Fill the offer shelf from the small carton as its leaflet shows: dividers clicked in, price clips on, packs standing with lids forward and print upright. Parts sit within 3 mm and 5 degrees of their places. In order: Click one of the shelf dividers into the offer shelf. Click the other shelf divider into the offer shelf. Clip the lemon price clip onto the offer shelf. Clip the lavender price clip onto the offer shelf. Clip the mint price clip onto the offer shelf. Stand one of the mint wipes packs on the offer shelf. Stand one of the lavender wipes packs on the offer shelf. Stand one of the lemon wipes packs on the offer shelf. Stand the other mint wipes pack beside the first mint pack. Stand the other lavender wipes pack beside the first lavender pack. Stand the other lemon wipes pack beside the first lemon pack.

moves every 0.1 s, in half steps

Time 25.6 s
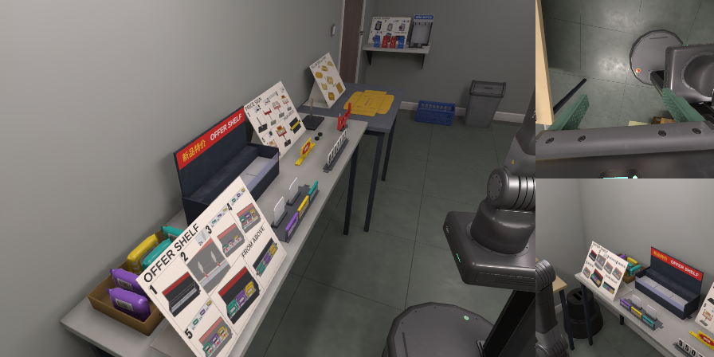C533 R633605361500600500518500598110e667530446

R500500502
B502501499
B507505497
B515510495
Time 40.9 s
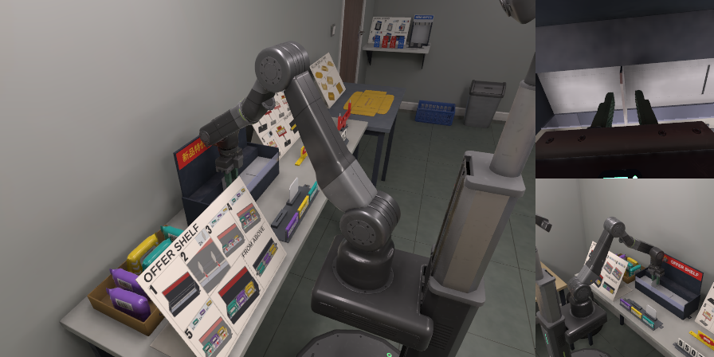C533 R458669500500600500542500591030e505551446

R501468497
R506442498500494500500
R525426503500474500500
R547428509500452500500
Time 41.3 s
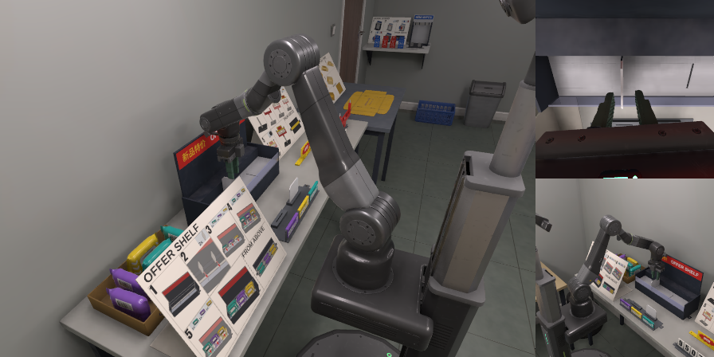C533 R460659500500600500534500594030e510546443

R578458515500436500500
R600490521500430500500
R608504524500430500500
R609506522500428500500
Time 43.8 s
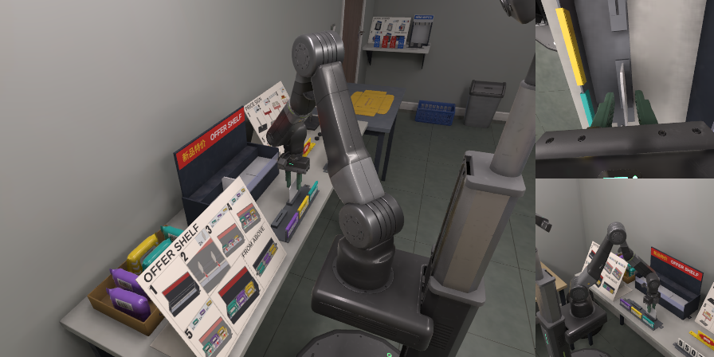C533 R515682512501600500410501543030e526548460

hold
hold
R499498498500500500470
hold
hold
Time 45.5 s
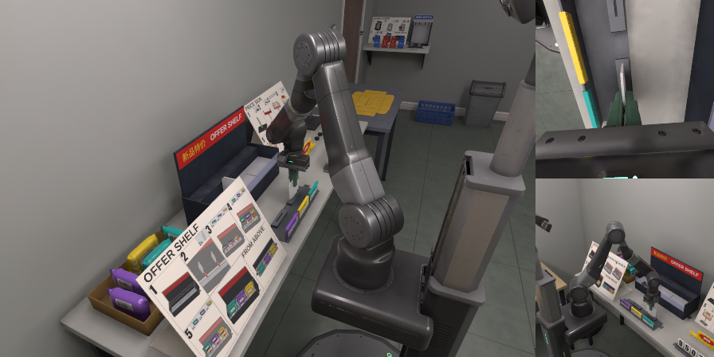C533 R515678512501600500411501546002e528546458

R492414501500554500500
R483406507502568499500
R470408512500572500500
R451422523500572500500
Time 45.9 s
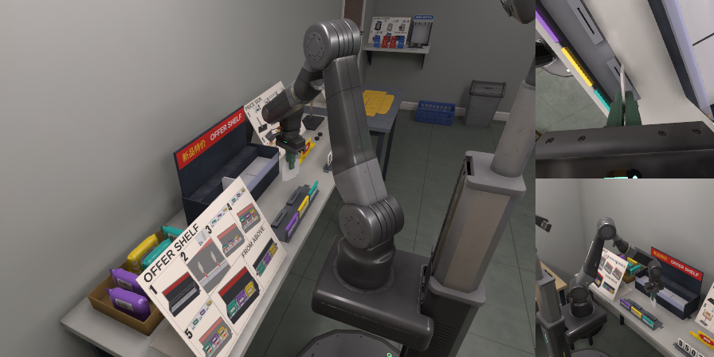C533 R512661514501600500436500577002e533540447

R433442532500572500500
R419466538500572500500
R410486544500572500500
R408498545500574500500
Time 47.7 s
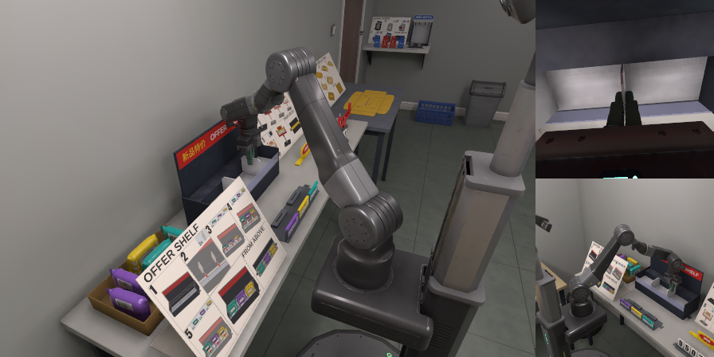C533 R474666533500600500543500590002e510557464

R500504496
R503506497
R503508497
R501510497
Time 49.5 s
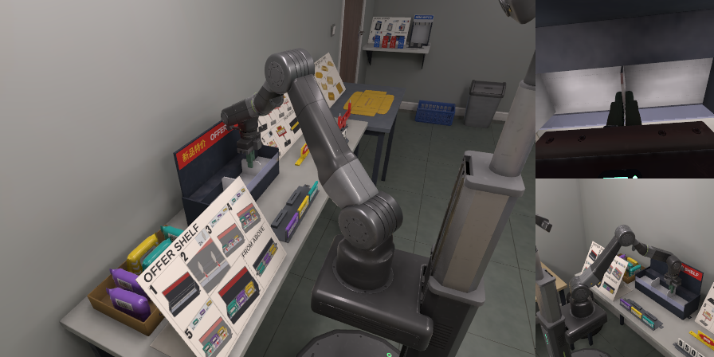C533 R474669533500600500543500590002e510558464

hold
hold
R501498497
hold
hold
hold
R501498497500500500528
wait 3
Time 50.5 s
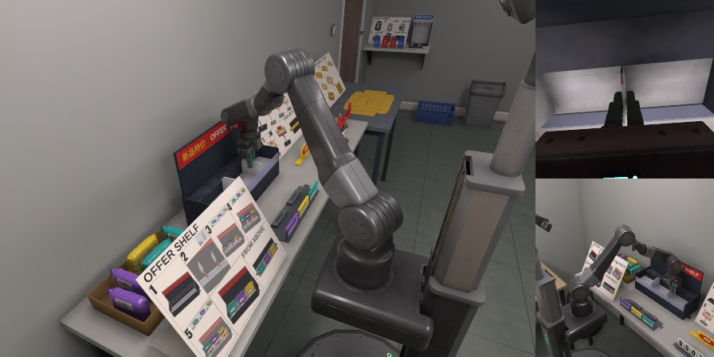C533 R474669533500600500543500590017e510559465

hold
hold
R501488497
R501462497
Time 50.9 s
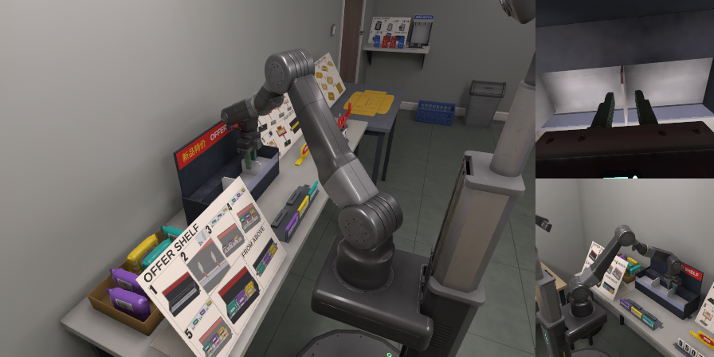C533 R474669533500600500543500590030e510558464

R507436491500492500500
R521424478500472500500
R541436463500456500500
R561468444500446500500
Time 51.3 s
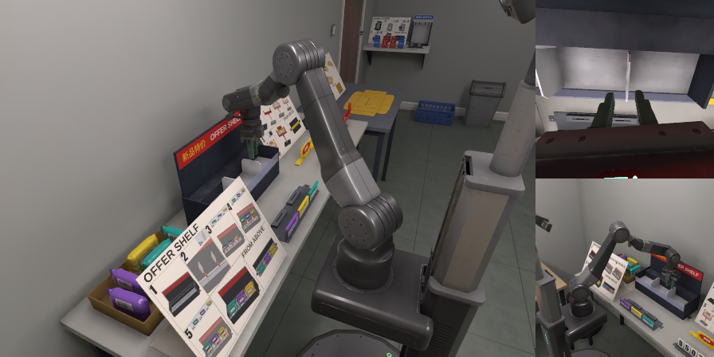C533 R478655529500600500525500597030e516550457

R575498432500440500500
R582510427500438500500
R584510426500438500500
R581510425499438498500
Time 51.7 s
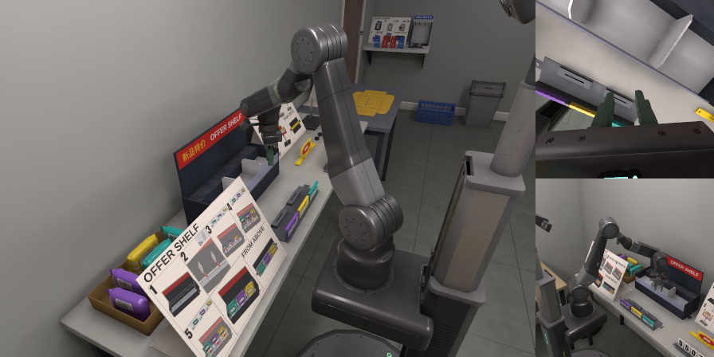C533 R495656514499600500479500598030e527541447

R581510425499440498500
R582510427500440500500
R581516429500438500500
R574530432500438500500
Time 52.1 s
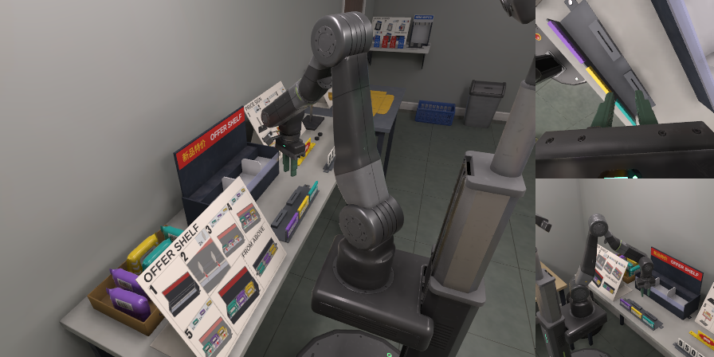C533 R513659498500600500437500578030e537535436

R563544443499442498500
R541558463499450498500
R520560481500460500500
R508546492500472500500
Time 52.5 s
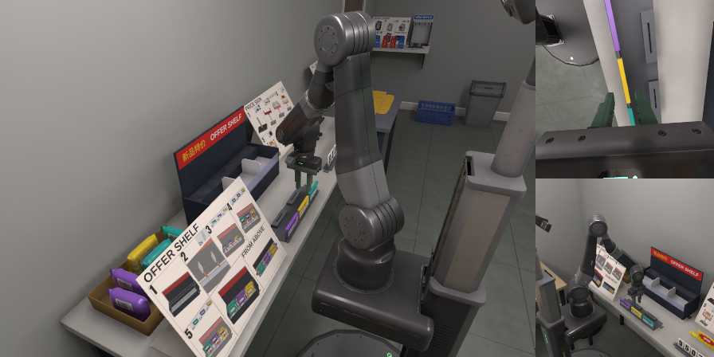C533 R523670489500600500413500549030e537536439

R503526497500484500500
R499510498
hold
hold
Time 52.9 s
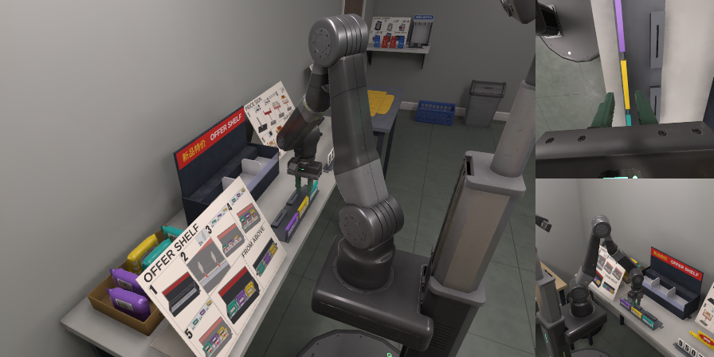C533 R523674489500600500410500543030e535537442

R498522501502500499500
R498546501
R498554501
R500548500
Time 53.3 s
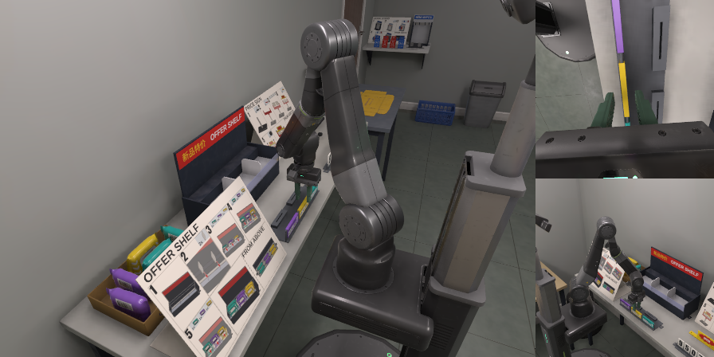C533 R522682490500600500410500543030e530541448

R502534499
R501522497
R501510497
hold
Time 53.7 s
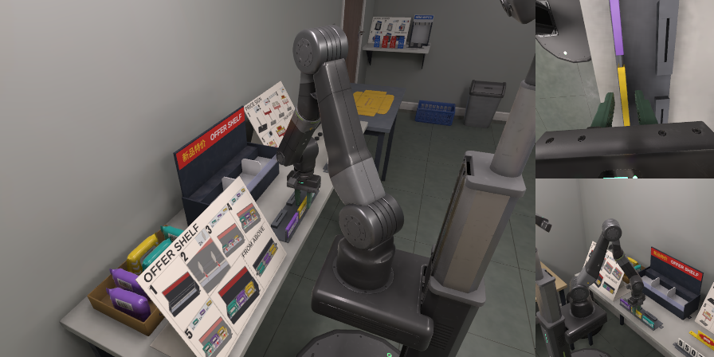C533 R523688490500600500410500543030e527544453

hold
R499498498500500500470
hold
hold
hold
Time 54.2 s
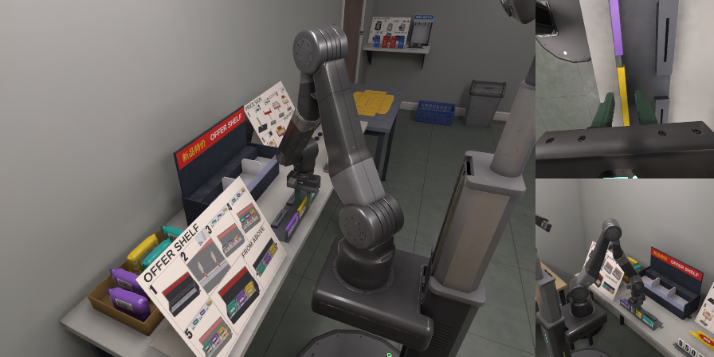C533 R522688490500600500410500543030e527544453

hold
hold
hold
hold
R502478499
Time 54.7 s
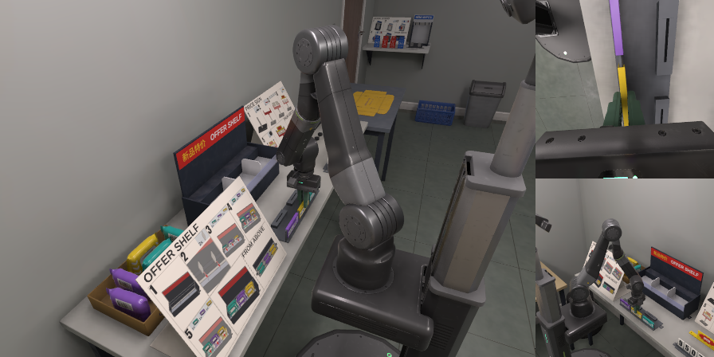C533 R523687490500600500410500543008e527544453

R500454500
R498436501
R496432506
R485440537
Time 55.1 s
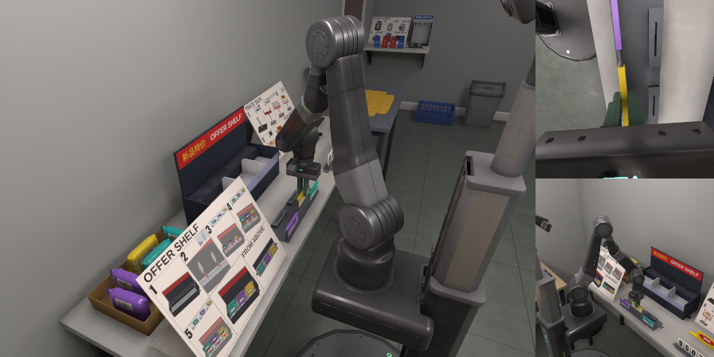C533 R522674491500600501410500543008e533538443

R474456567
R466474586
R464486589
R464490591
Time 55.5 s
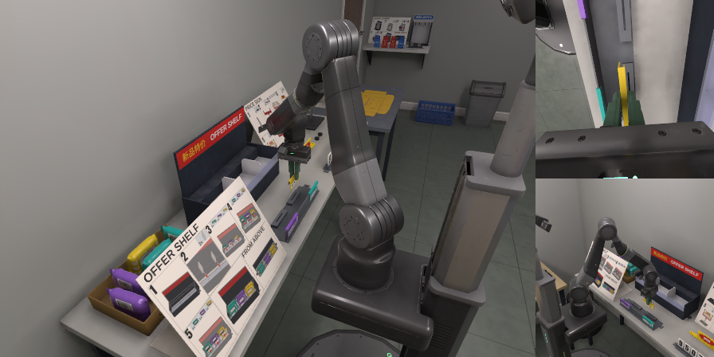C533 R514669510500600500410500543008e532540449

R464490591
R464490591
R464492589
R460494586
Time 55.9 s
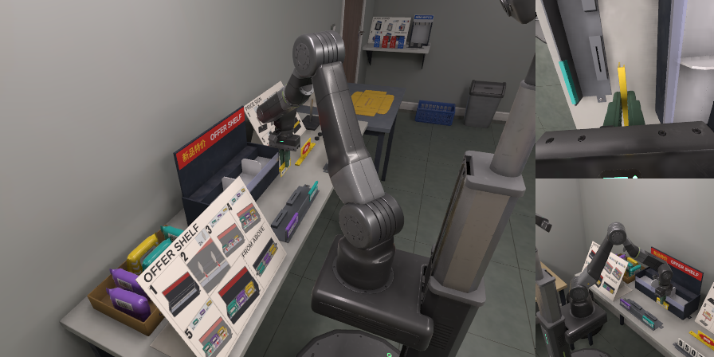C533 R507667528500600500410501543008e527548461

R454496578
R451500559
R452504540
R462504523
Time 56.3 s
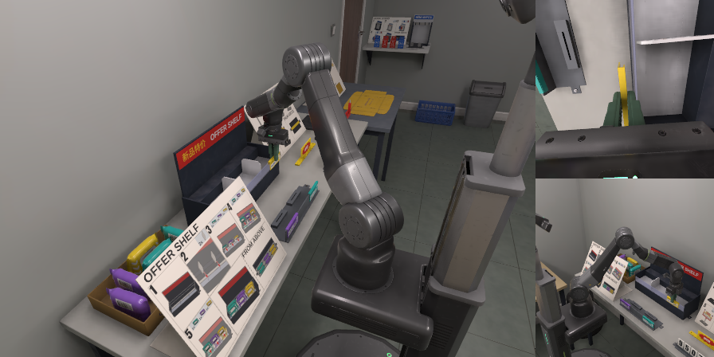C533 R496668543501600500410501543008e521556469

R476502510
R488500503
hold
hold
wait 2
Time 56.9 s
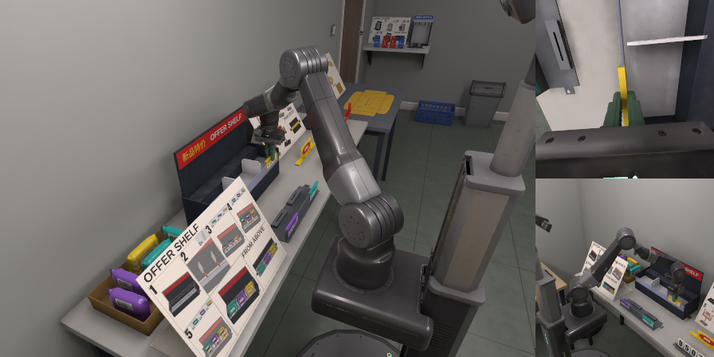C533 R494668544500600500410500543008e519558470

hold
R500498500
R498498501
R498502501
R499506498
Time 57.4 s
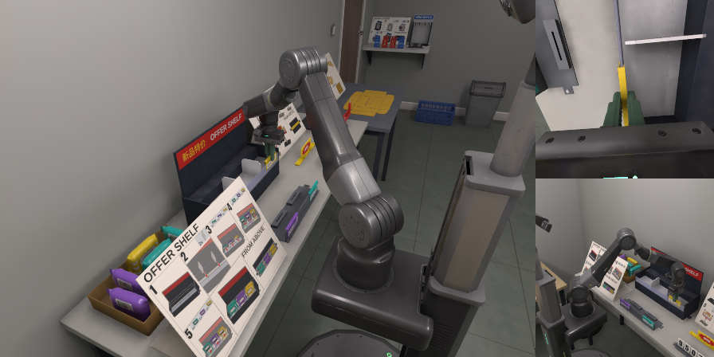C533 R493669544500600500410500543008e518558471

R501510497
R501510497
R501508497
R501508497
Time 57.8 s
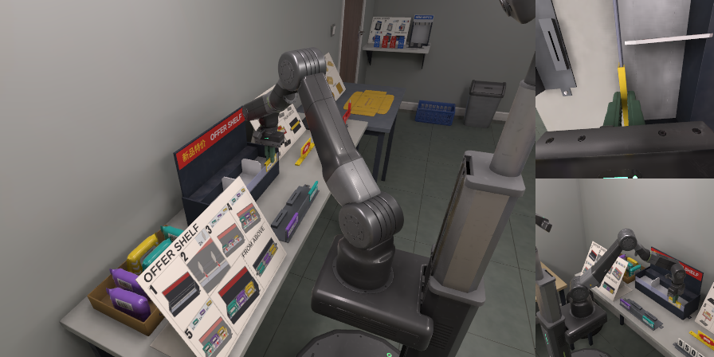C533 R493671544500600500410500543008e518559472

R501508497
R501508497500500500518
R501504497
hold
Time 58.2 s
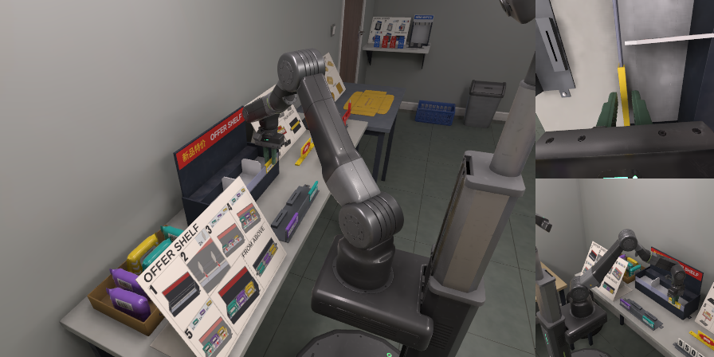C533 R493673544500600500410500543026e518560473

hold
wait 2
R503476497
R507454491501500502500
R520448465
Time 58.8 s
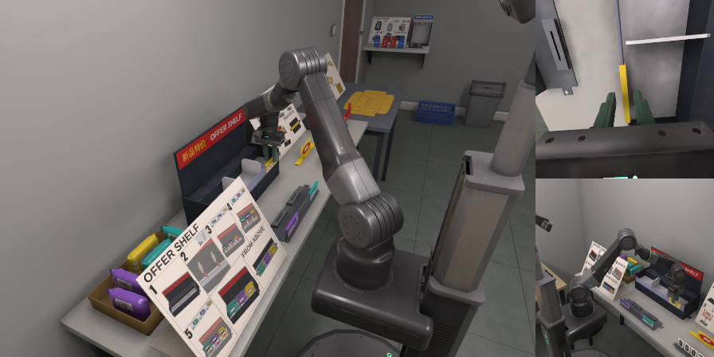C533 R494668544500600500410500543026e519558470

R530458437
R529476414
R522496402
R519504396
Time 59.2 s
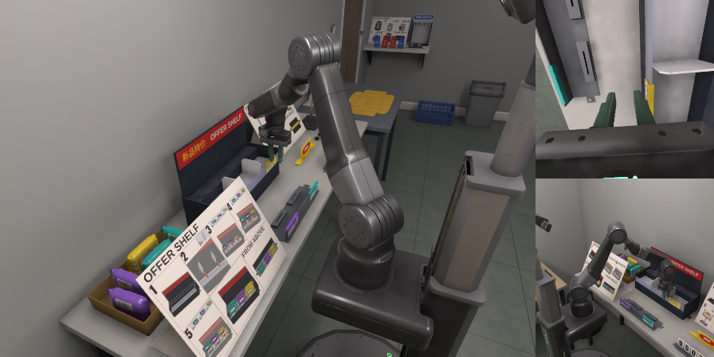C533 R499663530499600501410499543026e525547458

R519506396
R519506396
R519506395
R519504396
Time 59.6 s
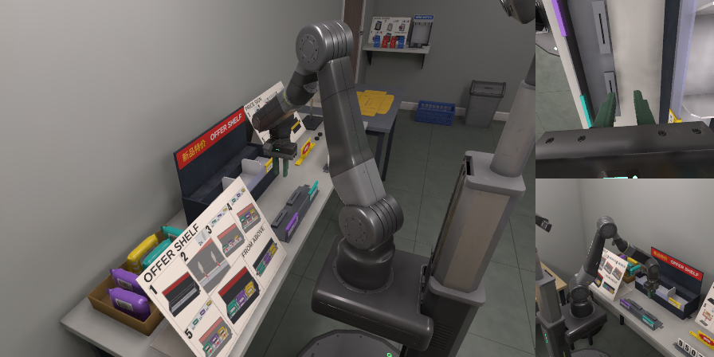C533 R503665508499600501410499543026e529540445

R519504396
R519506396
R519506396
R518508399
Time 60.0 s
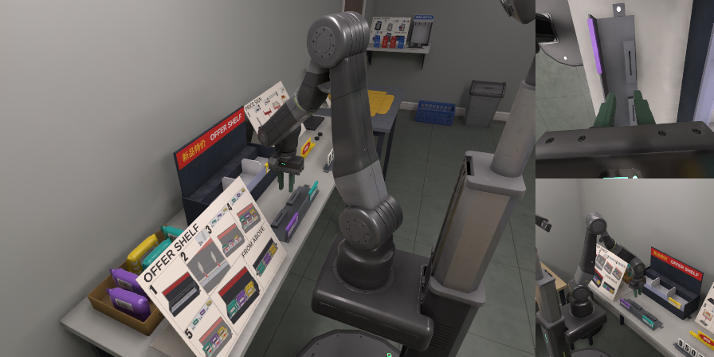C533 R508666482500600501410499543026e534534431

R518512403
R513526423
R510536446
R505536472
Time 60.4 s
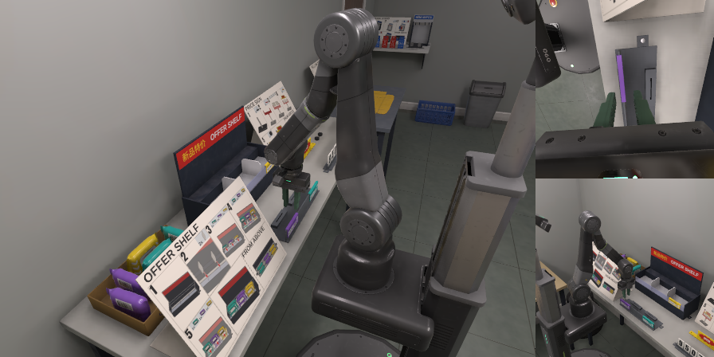C533 R511671465500600501410499543026e535533425

R502526490
R501514497
hold
hold
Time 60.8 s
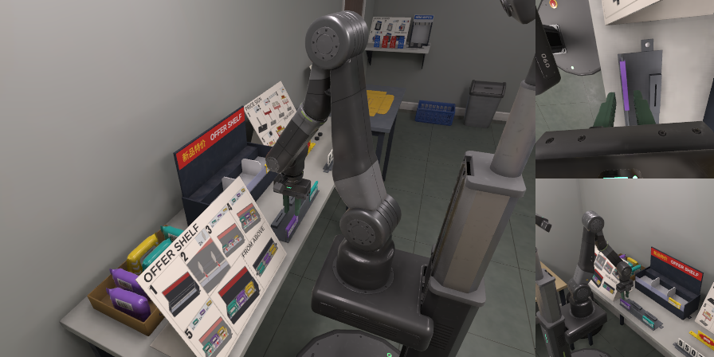C533 R511675464500600500410499543026e532534427

R500522500
R499542503499500498500
R499548503
R498544501
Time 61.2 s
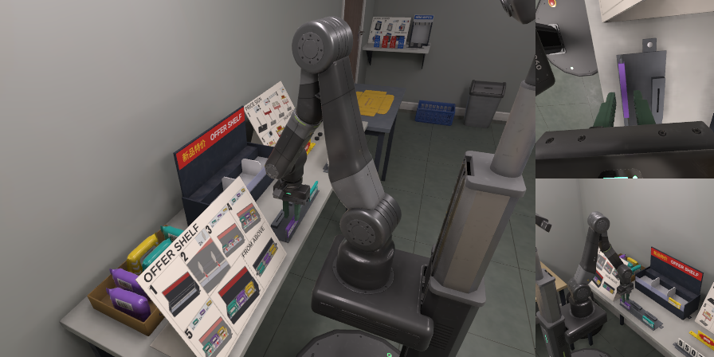C533 R511681465500600500410500543026e524538434

R502532499
R502520499
hold
R501502497
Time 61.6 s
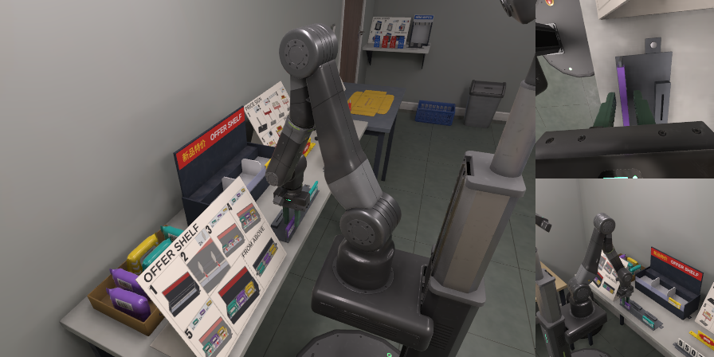C533 R511688465500600500410500543026e519541438

hold
R502500499500500500474
hold
hold
hold
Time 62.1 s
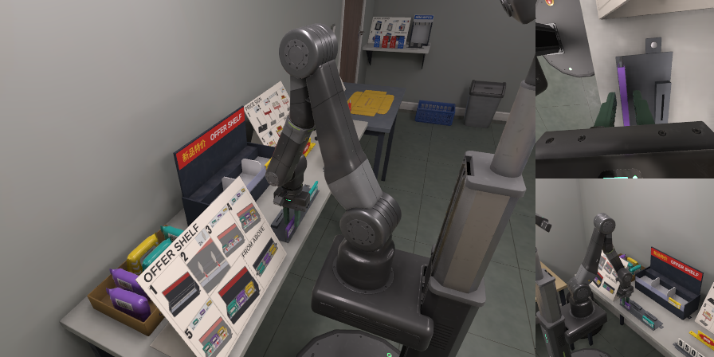C533 R511688465500600500410500543024e519541438

hold
hold
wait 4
R500476500
R500450500
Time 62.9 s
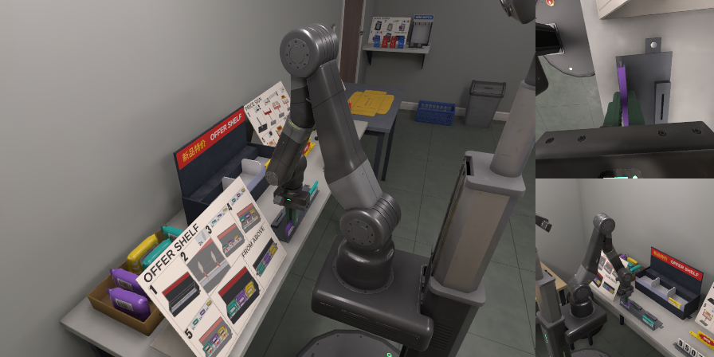C533 R511687465501600500410501543008e520540436

R497432503
R490428513
R475440543
R461460573
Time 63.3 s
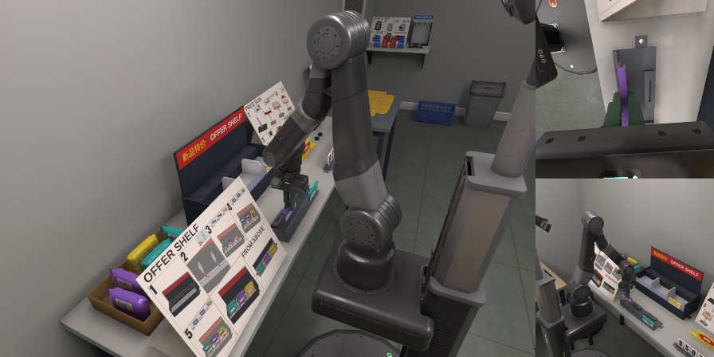C533 R508672469500600500410500543008e533534428

R450478588
R447488591
R447490591
R449490591
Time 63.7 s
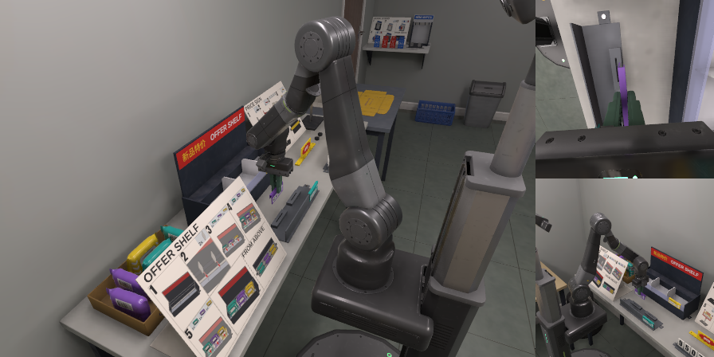C533 R498668486501600499410501543008e526538438

R448492587
R443494582
R443500565
R445504545
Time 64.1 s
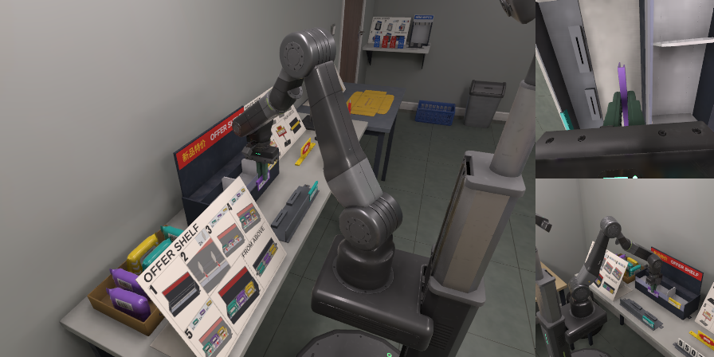C533 R485667507501600499410501543008e518545448

R458504524
R473504513
R489502505
hold
